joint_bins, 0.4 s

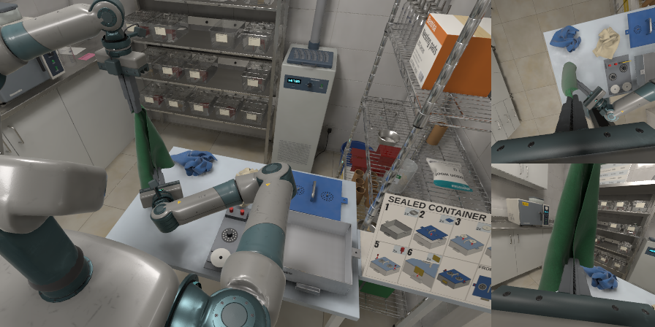R joints 80 3 -113 118 -12 -81 -76, 568 210 197, 80 58 -18, 59 -81 0, 2. L joints 125 38 -96 94 119 -104 -126, 564 223 467, 0 0 -100, -7 -100 0, 3. Torso joints 764. Base. Camera -52 -285 912, 71 19 -68, 27 -96 2

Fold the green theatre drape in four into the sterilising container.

137 140 127 138 138 147 126 6 127 130 128 130 127 129 128 6 128 128 128 128
